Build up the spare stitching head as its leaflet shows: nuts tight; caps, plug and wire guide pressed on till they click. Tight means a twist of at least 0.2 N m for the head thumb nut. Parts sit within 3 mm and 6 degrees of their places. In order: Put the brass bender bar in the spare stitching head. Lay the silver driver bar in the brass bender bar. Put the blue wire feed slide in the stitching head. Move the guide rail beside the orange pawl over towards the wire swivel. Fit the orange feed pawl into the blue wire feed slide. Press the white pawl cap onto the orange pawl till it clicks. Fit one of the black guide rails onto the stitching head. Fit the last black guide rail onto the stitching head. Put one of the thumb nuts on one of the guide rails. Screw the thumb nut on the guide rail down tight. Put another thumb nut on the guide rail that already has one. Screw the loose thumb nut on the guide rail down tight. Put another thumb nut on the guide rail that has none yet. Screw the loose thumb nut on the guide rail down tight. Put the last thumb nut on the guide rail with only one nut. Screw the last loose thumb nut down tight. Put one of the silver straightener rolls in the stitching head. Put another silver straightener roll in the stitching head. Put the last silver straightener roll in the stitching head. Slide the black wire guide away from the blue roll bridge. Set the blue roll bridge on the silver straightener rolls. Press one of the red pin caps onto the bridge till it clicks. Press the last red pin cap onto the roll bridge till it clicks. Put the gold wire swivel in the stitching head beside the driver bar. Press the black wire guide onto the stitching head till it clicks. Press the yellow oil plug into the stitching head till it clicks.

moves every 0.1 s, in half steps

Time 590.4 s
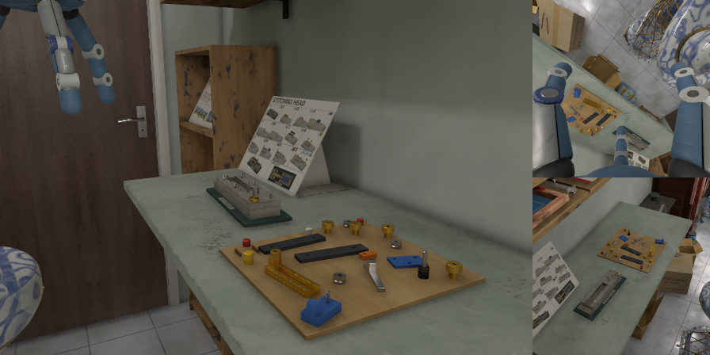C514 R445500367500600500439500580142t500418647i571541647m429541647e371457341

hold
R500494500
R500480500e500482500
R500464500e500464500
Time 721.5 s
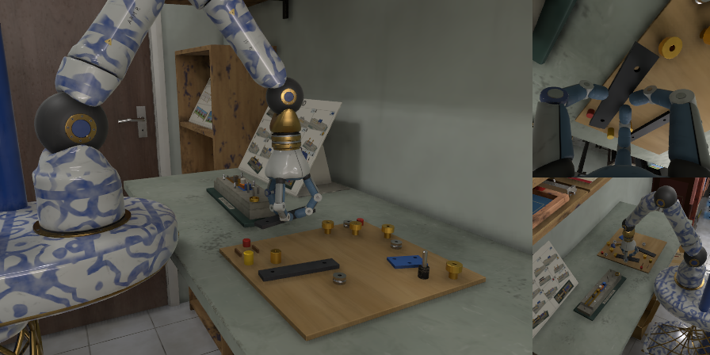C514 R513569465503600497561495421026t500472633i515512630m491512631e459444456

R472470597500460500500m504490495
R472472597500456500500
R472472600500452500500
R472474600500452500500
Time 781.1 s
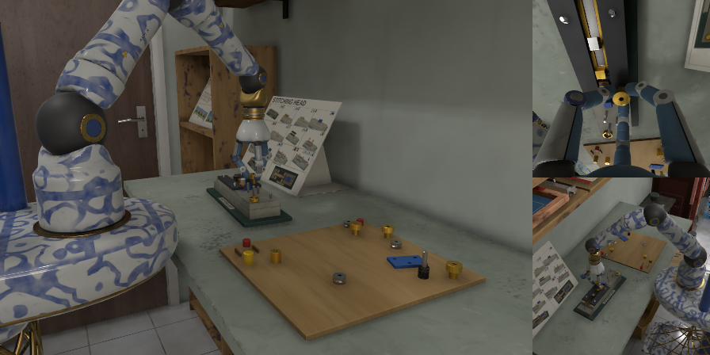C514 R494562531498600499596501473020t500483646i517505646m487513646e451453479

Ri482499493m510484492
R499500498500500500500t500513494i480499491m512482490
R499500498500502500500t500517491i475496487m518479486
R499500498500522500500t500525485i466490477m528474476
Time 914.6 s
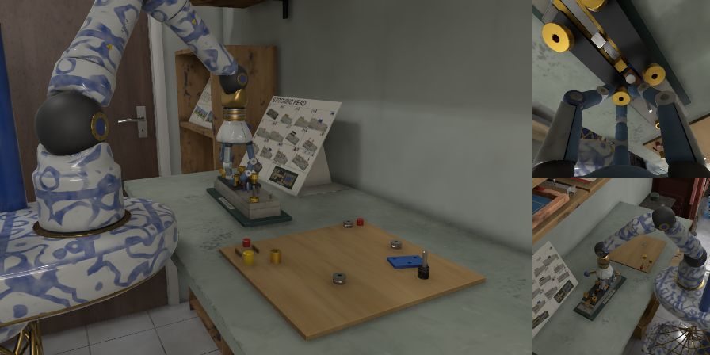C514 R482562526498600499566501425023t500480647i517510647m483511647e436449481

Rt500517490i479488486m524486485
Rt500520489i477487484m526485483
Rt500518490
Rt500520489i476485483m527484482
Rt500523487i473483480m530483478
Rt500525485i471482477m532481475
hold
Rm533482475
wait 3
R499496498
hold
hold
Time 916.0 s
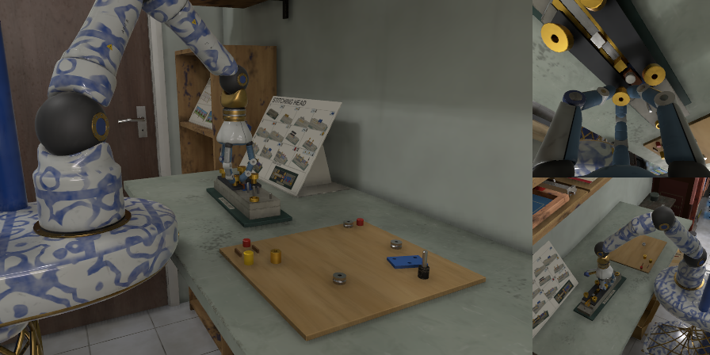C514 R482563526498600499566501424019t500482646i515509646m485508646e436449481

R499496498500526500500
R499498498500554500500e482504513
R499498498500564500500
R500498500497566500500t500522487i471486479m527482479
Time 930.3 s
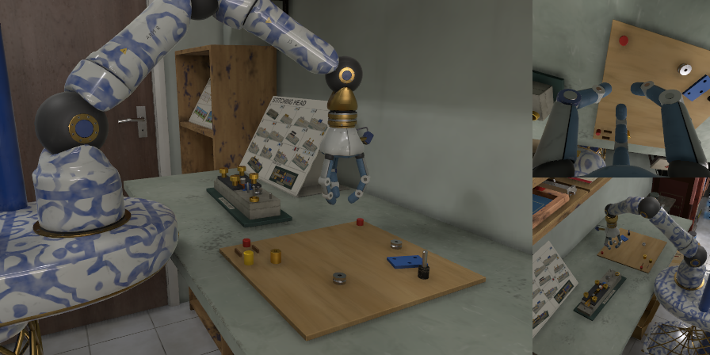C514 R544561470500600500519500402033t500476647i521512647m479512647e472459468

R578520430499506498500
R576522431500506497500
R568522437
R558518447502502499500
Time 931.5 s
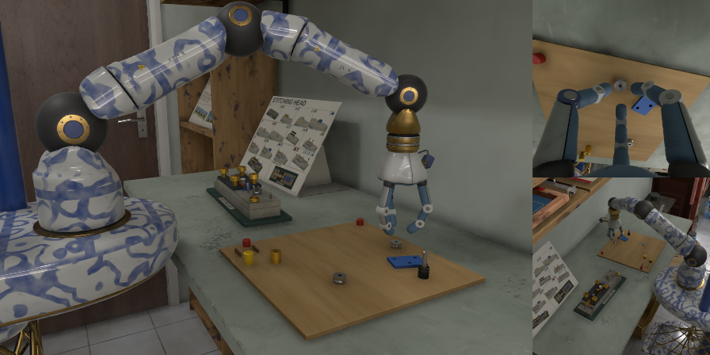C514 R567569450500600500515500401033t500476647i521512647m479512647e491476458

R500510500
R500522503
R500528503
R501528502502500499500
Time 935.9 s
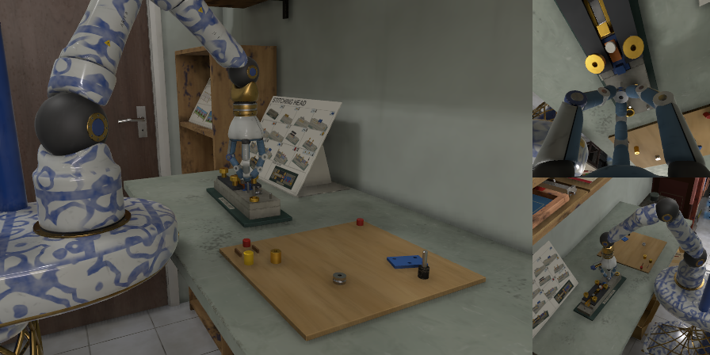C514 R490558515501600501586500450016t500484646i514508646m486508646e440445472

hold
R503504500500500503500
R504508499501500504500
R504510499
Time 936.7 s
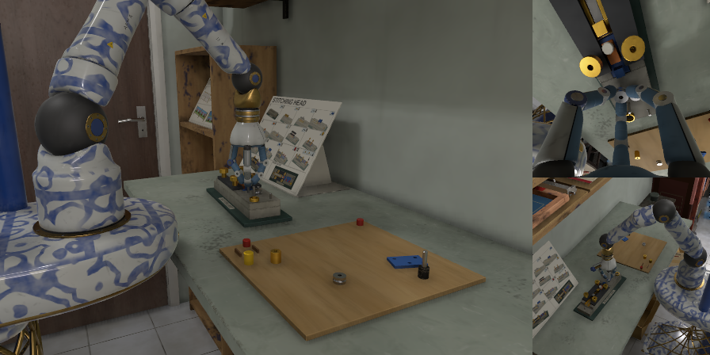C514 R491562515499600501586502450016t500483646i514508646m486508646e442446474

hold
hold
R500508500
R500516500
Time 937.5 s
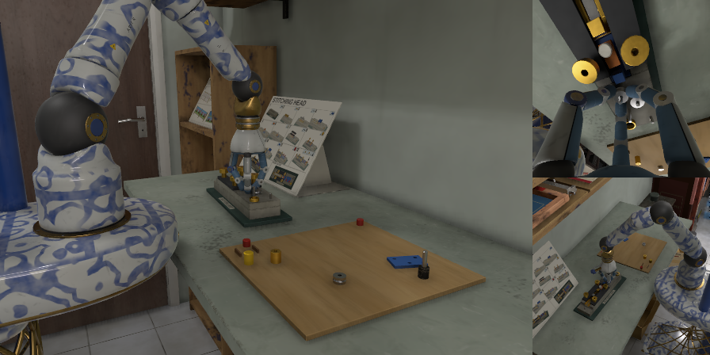C514 R491567515499600501586502450018t500483646i514508647m485508647e444448476

Rt500499500i501501500m499501500
Rt500498500i501501500m499501500
Rt500498500i502501500m498501500
Rt500496500i503502500m496502500
Rm496503500
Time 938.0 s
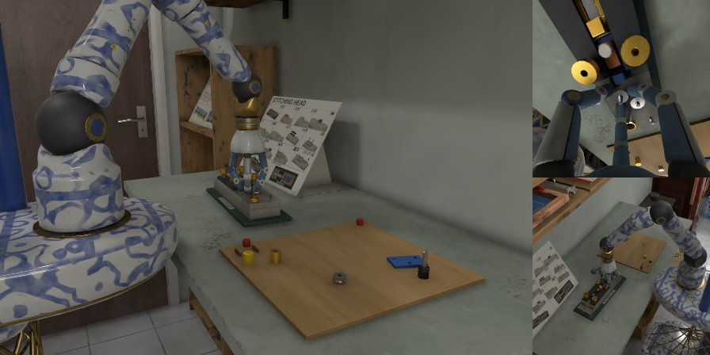C514 R491567515499600501586502450024t500479647i517510647m483510646e444448476

Rt500499500
Rm499501500
hold
hold
R502482499e490494497
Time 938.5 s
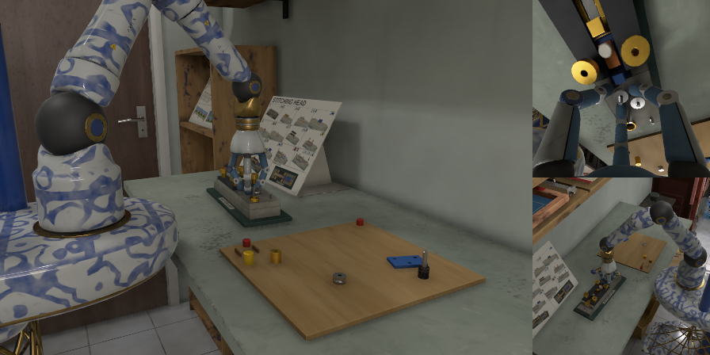C514 R491566515499600501586502450027t500478647i519511647m481511646e444448476

R502460493t500498500i502501500m498501500
R510444473500508500500
R519444449498516501500t500498500i502501500
R530464426498520501500
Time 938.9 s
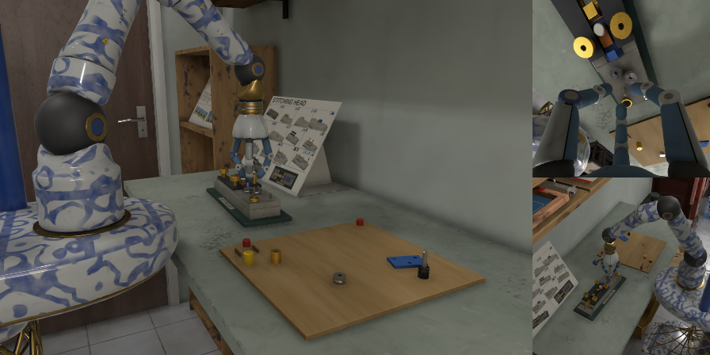C514 R494555507499600501582502444031t500477647i520512647m479512646e441444470

R536490411498522501500t500499500i501501500
R539506404498526501500
R540512403500528500500
R540516403499530498500
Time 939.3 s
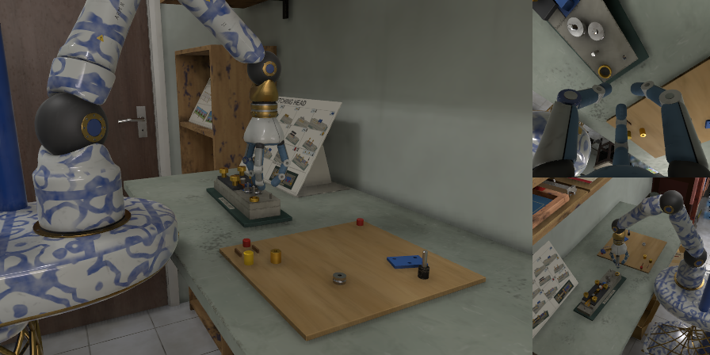C514 R502557487499600502570502429032t500476647i521512647m479512646e444441463

R539516404497530500500
R539516404497532500500
R539516402498532501500
R540514403498532501500
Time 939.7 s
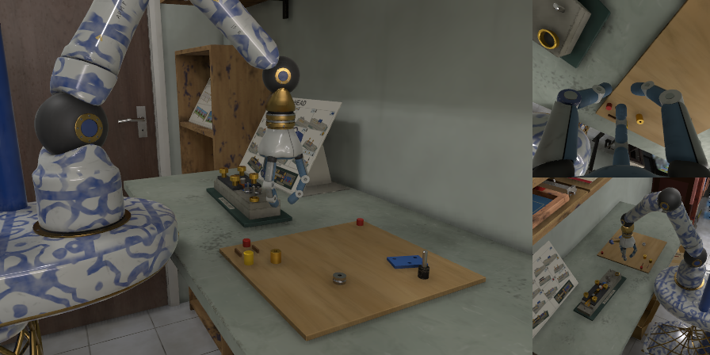C514 R511560466498600501551502414032t500476647i521512647m479512646e450442459

R540514403499532498500
R539514404499532498500
R539514404497530500500
R540516403497530500500
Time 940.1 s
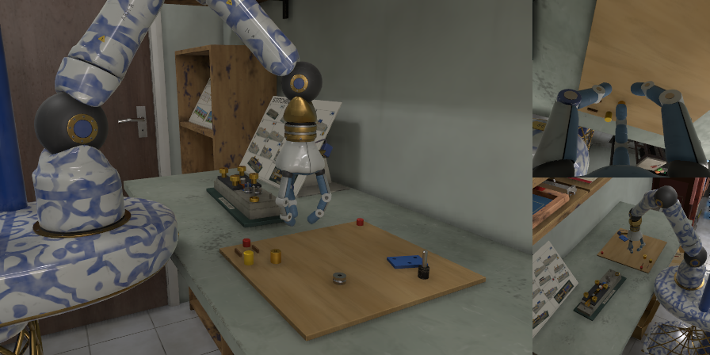C514 R519563445499600500530501405032t500476647i521512647m479512646e459444456

R540516403499530498500
R540514403499528498500
R539514404499524498500
R534514415499520498500
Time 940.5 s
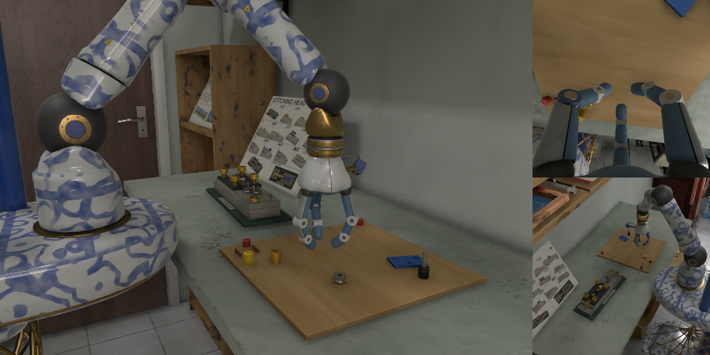C514 R528567425499600501511501401032t500476647i521512647m479512646e470450451

R530514426499516498500
R521512447499512498500
R514510465
R507508482500502500500
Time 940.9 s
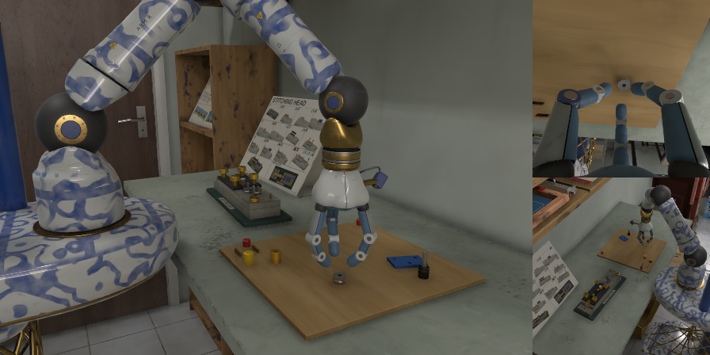C514 R532569414499600500504500400032t500476647i521512647m479512646e477454446

R502508493
hold
R501502502499500498500
hold
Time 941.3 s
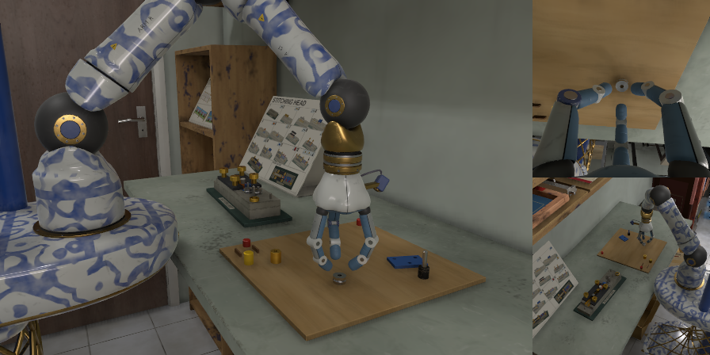C514 R532570414500600500504500400032t500476647i521512647m479512646e478455446

hold
R500508500
R503516500499500498500
R503522500
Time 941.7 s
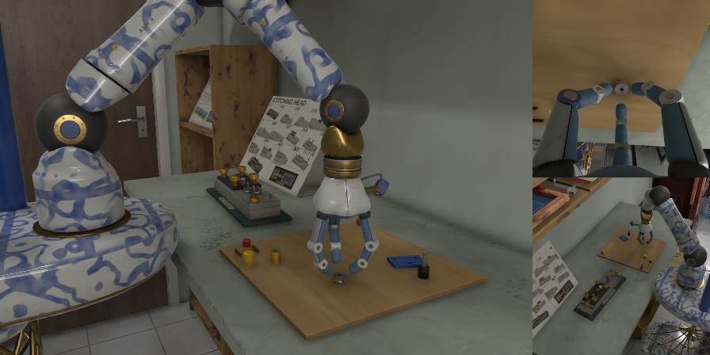C514 R532573414500600500504500400032t500476647i521512647m479512646e478455446

R502524499
R500520500
R500516500t500503500i498498500m502499500
R500510500t500505500i496497500m504498500
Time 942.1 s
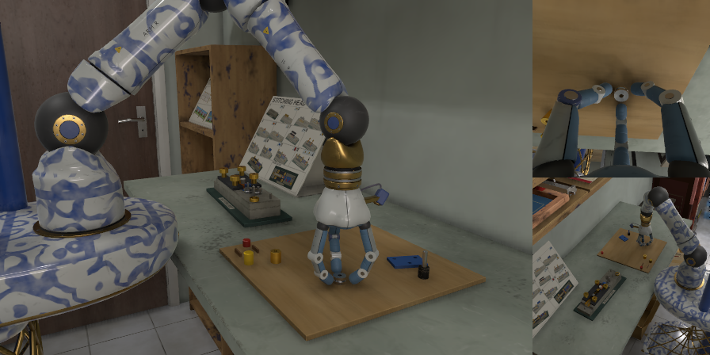C514 R532577414500600500504500400030t500477647i520512647m480512646e481458446

R500506500t500505500
Rt500505500i495498500m504498500
Rt500505500i495498500m504497500
Rt500505500i495498500m504497500
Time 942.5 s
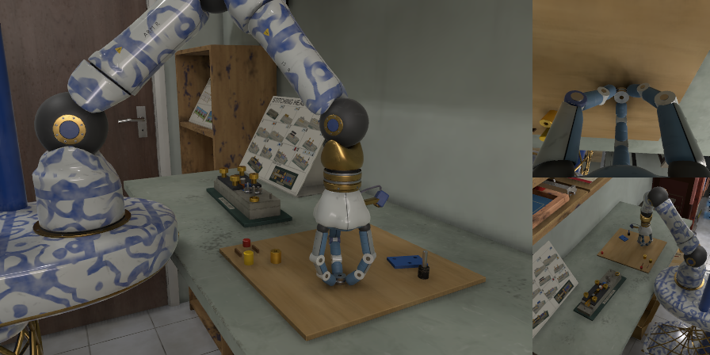C514 R532577414500600500504500400020t500483647i516509647m484509647e481458446

Rt500505500i495497500m504497500
Rt500503498i496498498m503498498
Rt500507496i491495495m509495495
Rt500510494i486492491m513492492
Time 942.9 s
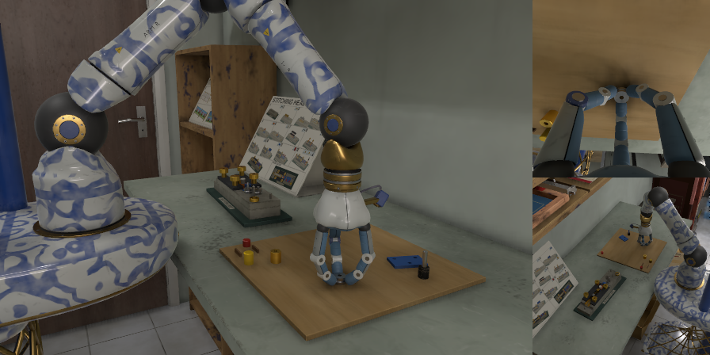C514 R532577414500600500504500400017t500484646i514509647m485509646e481458446

Rt500511495i486492492m514492493
Rt500510495m513493493
Ri487492493
R500498500
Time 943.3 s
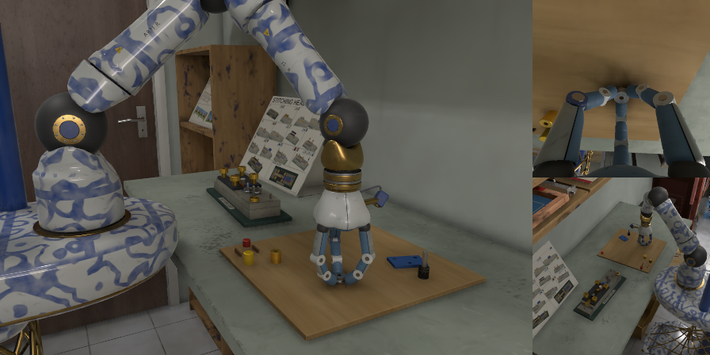C514 R532577414500600500504500400016t500485646i514508646m486508646e481458445

R500490500e498498507
R498482504
R491474519500498500500
R482470540500494500500
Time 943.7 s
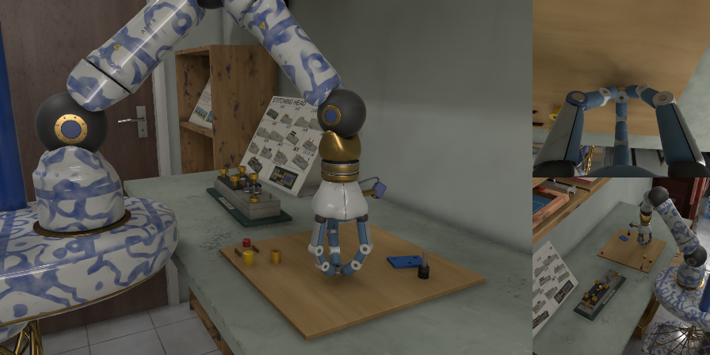C514 R531573417501600500505500400016t500485646i514508646m486509646e479456447

R471472566500490500500
R463476587500484500500
R460478597500480500500
R459480600501478502500
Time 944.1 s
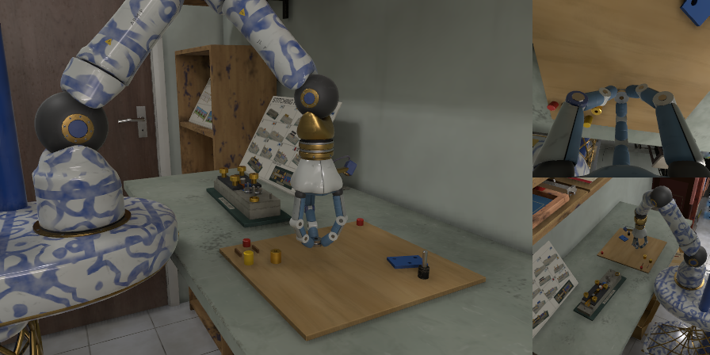C514 R524568435501600499517499401016t500485646i514508646m486509646e468449454

R459482600500478503500
R458484598500476503500
R458482598501474502500
R458482598501474502500
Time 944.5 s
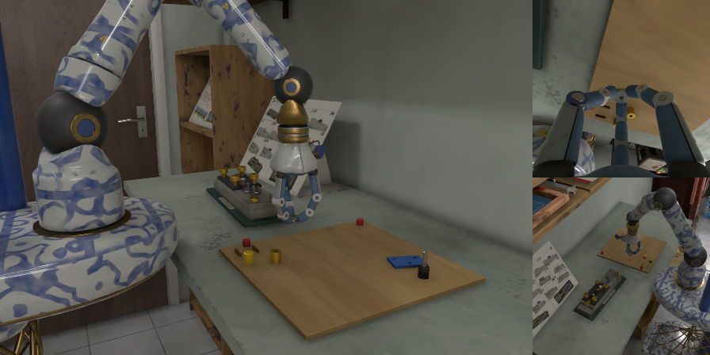C514 R515564457501600499535499406016t500485646i514508646m486509646e457444459

R459482600500474500500
R459482600500474500500
R460482597501476502500
R460482597501476502500
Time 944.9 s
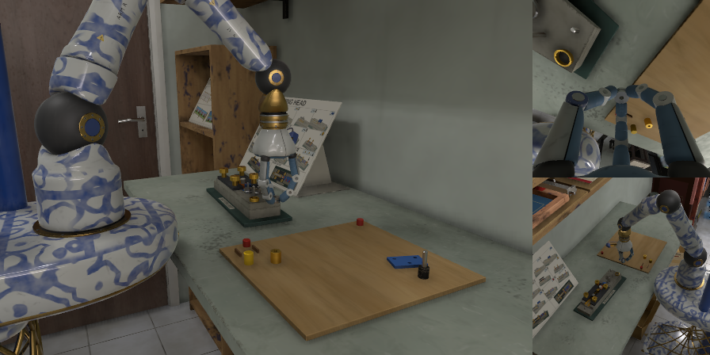C514 R506560478501600499551499414016t500485646i514508646m486509646e448442463

R460482597501476502500
R460482597502478499500
R462486590502482499500e472504526
R468488578501486502500
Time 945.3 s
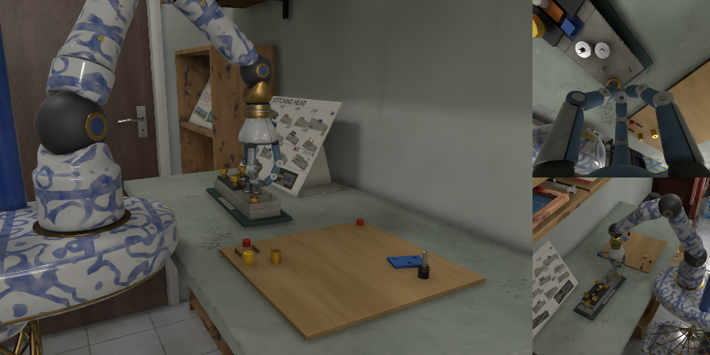C514 R498557498501600500564499423016t500485646i514508646m486509646e441442468

R477494559501492502500
R486498538500494500500
R491502519
R496506508
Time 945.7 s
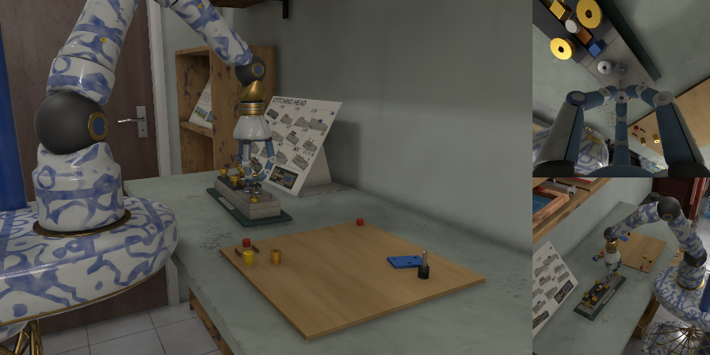C514 R495557505501600499567499425016t500485646i514508646m486509646e439443471

R500504503503500500500
hold
Ri487493493m512492493
hold
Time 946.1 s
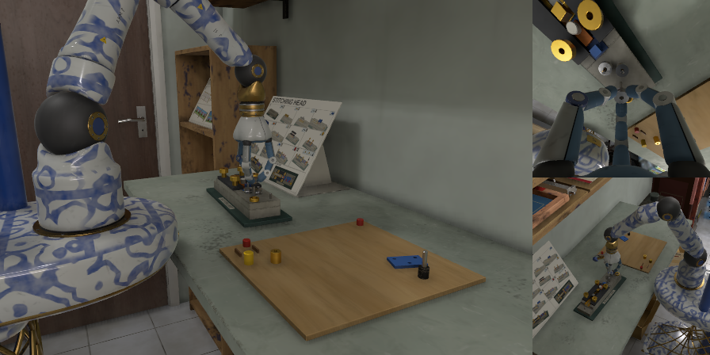C514 R495558506501600500567500425016t500485646i514508646m486508646e439444471

R500502500
R499506498
R499510498500500503500
R500510500
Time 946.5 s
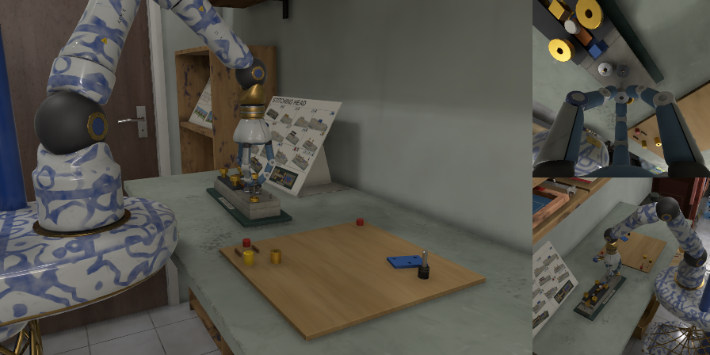C514 R495559505500600500567500425016t500485646i514508646m485508646e440444472

R500510500
R500512500
R500514500
R500512500
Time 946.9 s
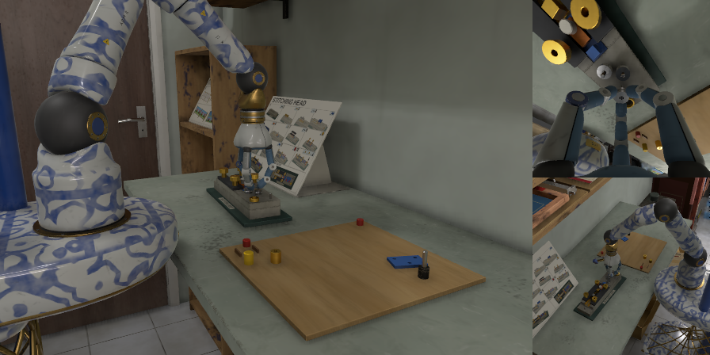C514 R495562506500600500567500425016t500485646i514508646m486508646e441445473

hold
hold
hold
R500506500
R500514500
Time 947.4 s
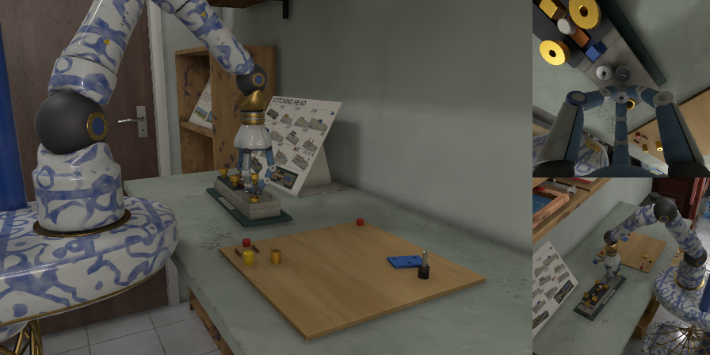C514 R495563506500600500567500425016t500485646i514508646m486508646e441446474

R500518500
R502518499t500507497i490495495m510494495
R500514497t500502499i497498498m503498498
R500508500t500499500i501500500m499500500
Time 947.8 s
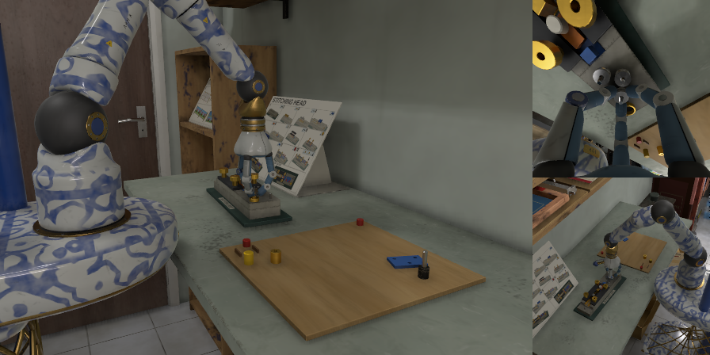C514 R495567505500600500566500425017t500484646i514508646m485508646e443447475

R500504500t500499500i501501500m499501500
Rt500499500i501501500m498502500
Rt500498500i502502500m498502500
Rt500495500i505503500m495504500
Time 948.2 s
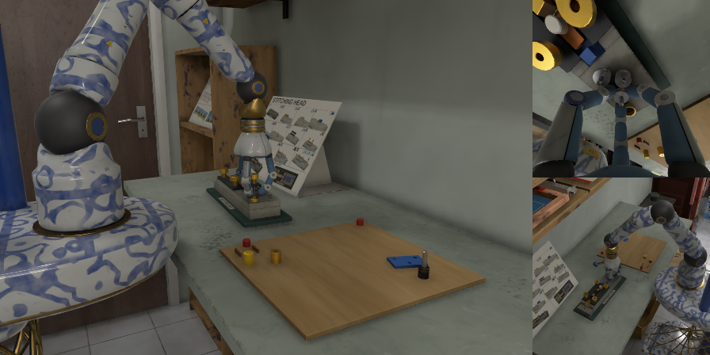C514 R495567506500600500566500425019t500483646i515509646m484508646e443447476

Rt500494500i506503500m495504501
Rt500493500m494505501
Ri505502501m494506502
Rt500496500i503502501m493506502
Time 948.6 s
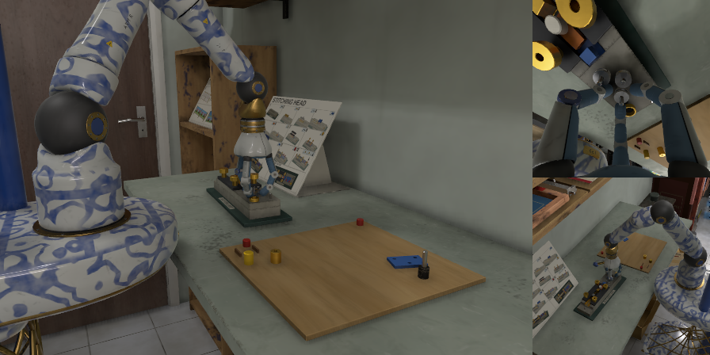C514 R495567506500600500566500425028t500477646i520511646m482509645e443447476

Rt500497501m493507503
Rm493508503
Rt500497502
Rm493509504
R502500499i501501502
R502490499t500497502m493510504
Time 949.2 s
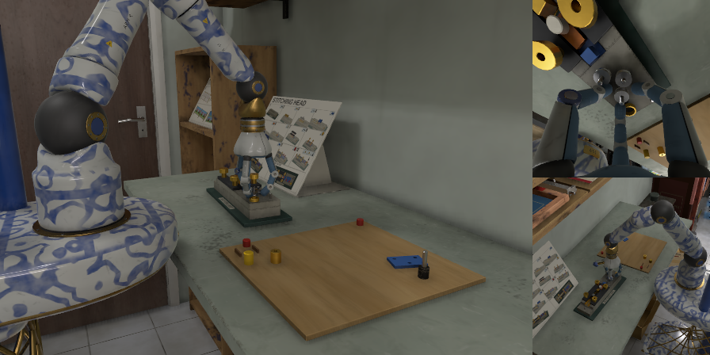C514 R494566506500600500567500425031t500476647i522513647m480509646e443447476

R502478499i499499500
R500466497t500498501m494510502
R502460499t500501500i498498499m498508501
R500464500t500502499m504497499
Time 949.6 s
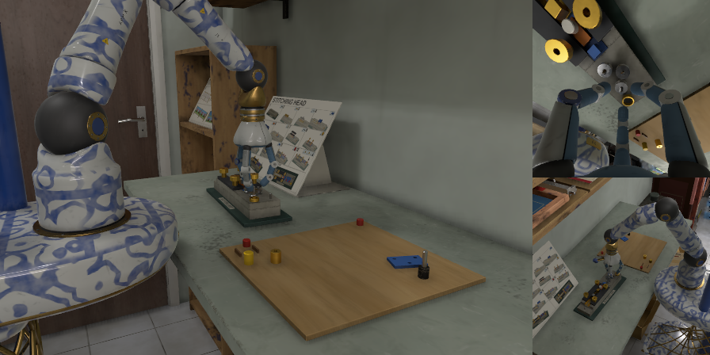C514 R495559505500600501567501425039t500475648i521512647m474520649e441445472

R500476500t500503499m506493498
R500488500
R502496499
Rm502498499
hold
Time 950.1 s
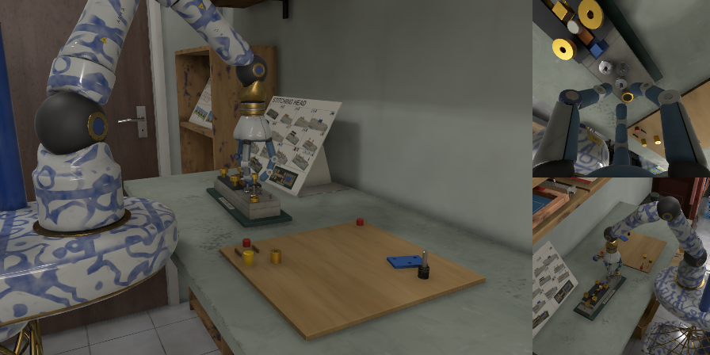C514 R495557505500600500567500425030t500477647i520511647m480512647e440443471

Rm500499500
Rt500492503i507504503m493504503
Rt500473505i523514505m477513505
Rt500453503i540523503m461523503
Rt500453498i543525498m457525498
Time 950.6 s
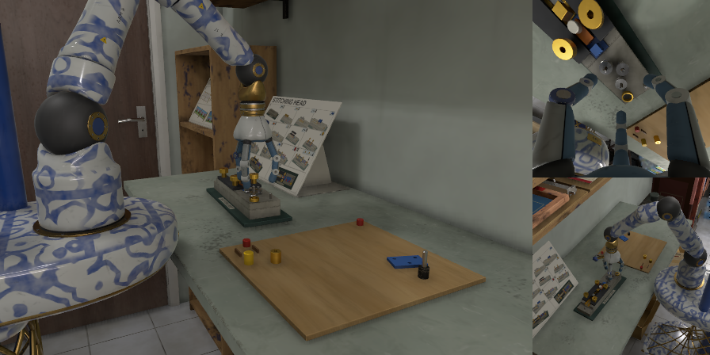C514 R495557505500600500567500425094t500443652i547527652m453527652e440443471

Rt500466495i532518495m468518495
Rt500483495
Ri506504497
hold
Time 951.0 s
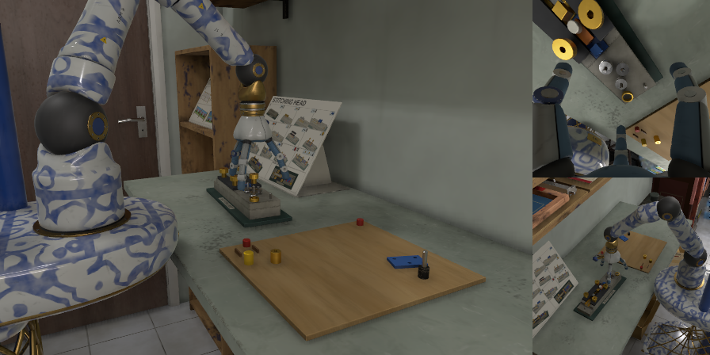C514 R495557505500600500567500425142t500418647i570540647m429540647e440443471

R500498500t500505500i498499499m502499499
R502488496t500514500i493496500m507496500
R506478491500502500500i490494500m510495500
R521480475500504500500t500510499i491495499m509495499
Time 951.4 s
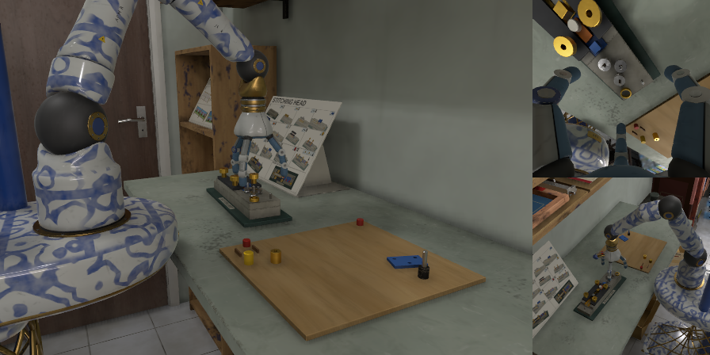C514 R496554504500600500566500425126t500431647i562536647m437536647e439443469

R536488458500504500500t500505499i491495499m509495499
R547498446500506500500t500504500i491495500m509495500
R551502438500508500500t500504500i490494500m510494500
R551504435500510500500t500505500i489494500m510494500
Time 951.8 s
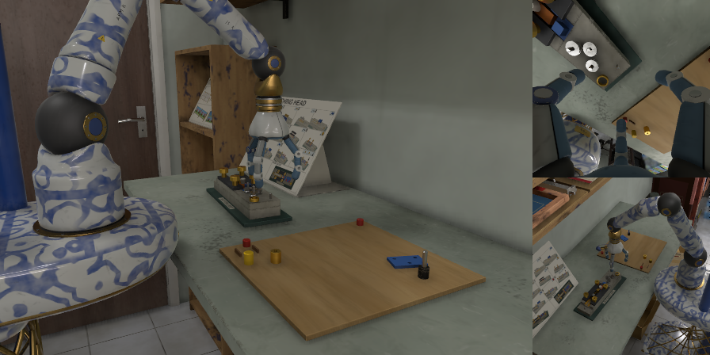C514 R506554492500600501562501422105t500437647i551530647m449530647e444442466

R554504435499510498500t500507500i490494500m510494500
R554504435499510498500t500508500i490494500m510494500
R552504436500510500500t500508500i490494497m510494498
R552506436500510500500t500508500i490494494m510494494
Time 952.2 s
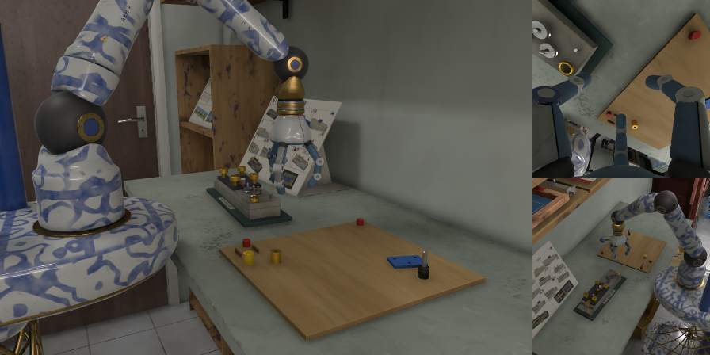C514 R517555478500600501556501417080t500446647i539522645m460523646e451444464

R552506436499512498500t500508500i490494490m510494490
R552506436499512498500t500508500i489494489m511494488
R552504436500512500500t500511495i490494492m510494491
R554504435500512500500t500512491i490494495m510495495
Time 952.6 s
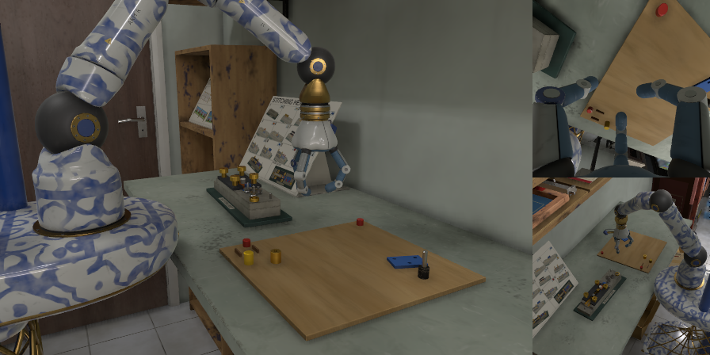C514 R528556464499600501548501413053t500457644i526515634m473515633e459447462

R554504435499512498500t500512488m508496498
R552506436499512498500t500512490i495497499
R552506436499512498500t500510494
R554504435499512498500t500507498m501499500
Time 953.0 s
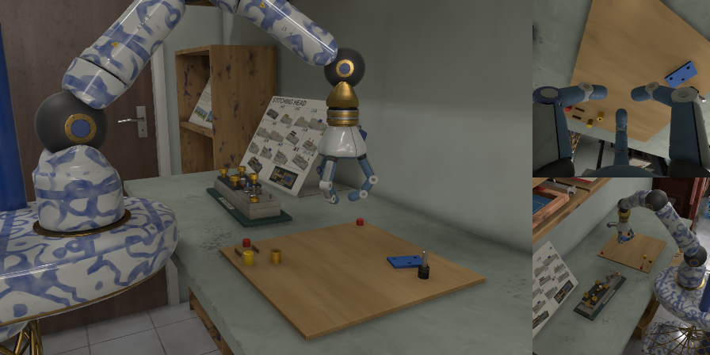C514 R540557451500600500540500409034t500472633i520512632m480512632e469452459

R552504436500512500500t500505499
R552504436500512500500t500497502i499500500
R552506436499512498500t500499500i493496497m507496497
R553506434500510497500t500503500i500500501m500500501e542534479
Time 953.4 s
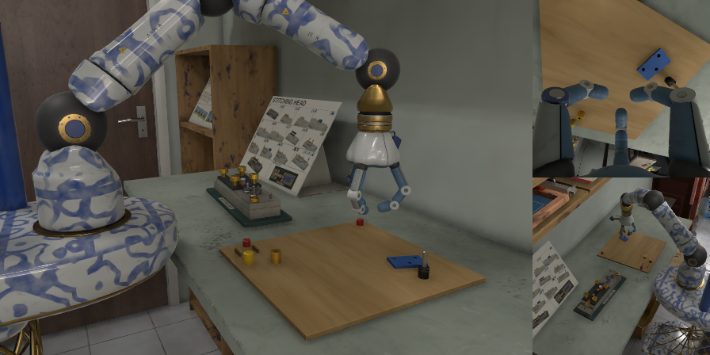C514 R551558437499600500532500405029t500472634i517510631m483510631e479458455

R554504435500510497500i501501501m499500501e541538475
R552506436499510498500
R552510436499510498500i502501500m498501500
R548518440500508497500
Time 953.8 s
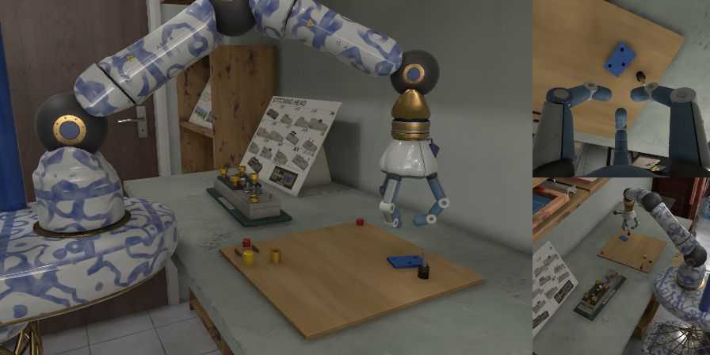C514 R562560423500600500526500403029t500477633i520511633m480511633e488467448

R542524449500508497500
R529530466
R515532484499502498500
R505528494499502498500
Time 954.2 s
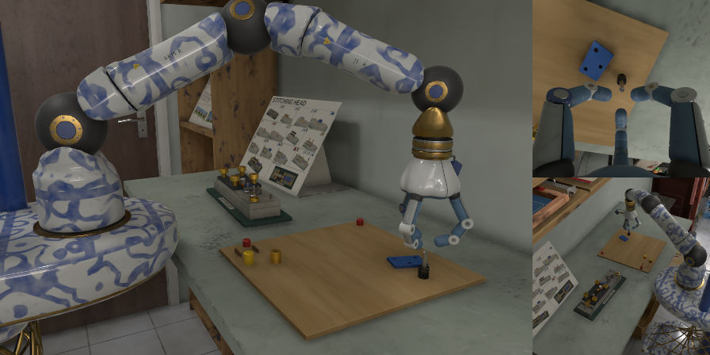C514 R568567417500600500523500403030t500477633i520511632m480511632e494475443

R502518499
R500514500
R500508500
R500504500
